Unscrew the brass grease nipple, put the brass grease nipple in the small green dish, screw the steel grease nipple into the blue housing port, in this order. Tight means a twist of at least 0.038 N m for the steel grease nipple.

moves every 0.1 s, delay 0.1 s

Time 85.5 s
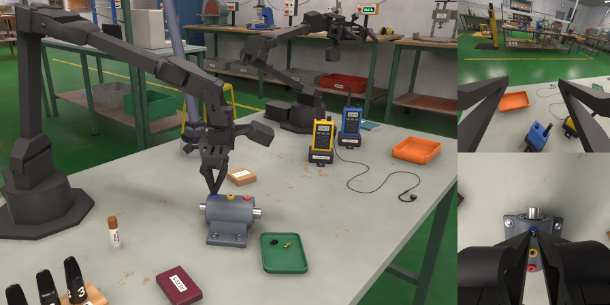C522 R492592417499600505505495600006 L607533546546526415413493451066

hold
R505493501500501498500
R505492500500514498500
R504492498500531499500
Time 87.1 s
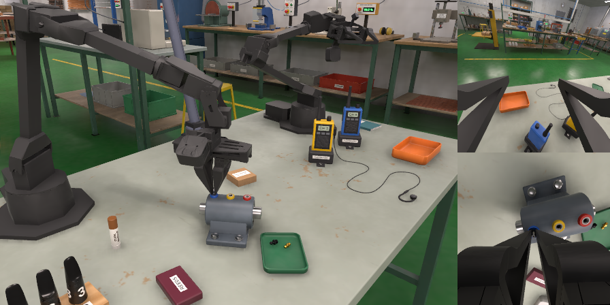C522 R490593416498600506591504459006 L607533546546526415413493451066

R503491500499513497500
hold
hold
hold
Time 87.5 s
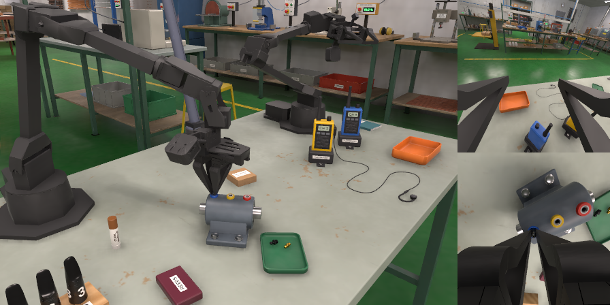C522 R490593416499600506584504447006 L607533546546526415413493451066

hold
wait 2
R503491500499501497520
hold
R503491500
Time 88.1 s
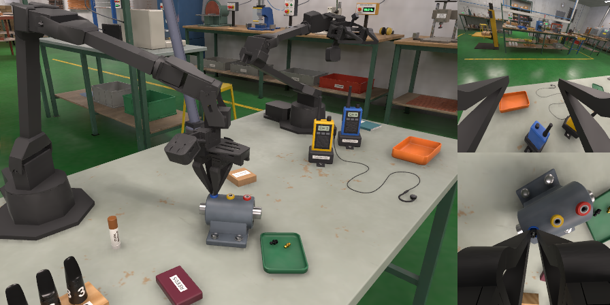C522 R490593416499600505584504446017 L607533546546526415413493451066

R503491500500500497500
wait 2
R504488500
R504483500499499496500
R505478500
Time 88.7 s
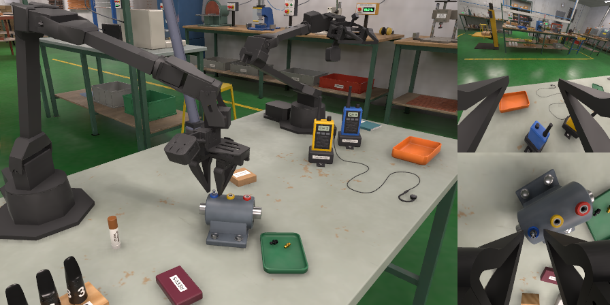C522 R490593417499600506584504446026 L607533546546526415413493451066

R507473499499499495500
R506468500499498494500
R504463501498497493500
R500458502496492488500
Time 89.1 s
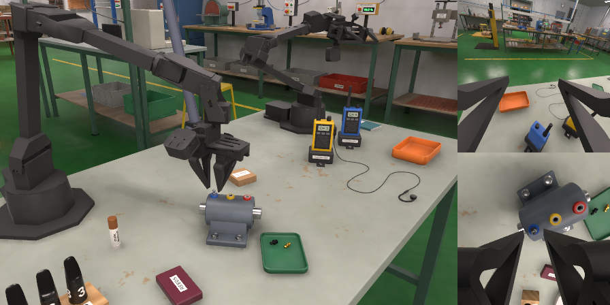C522 R490589417499600506584504446026 L607533546546526415413493451066

R494455503494485480500
R487455505490479474500
R481458505487475470500
R479460505484474468500
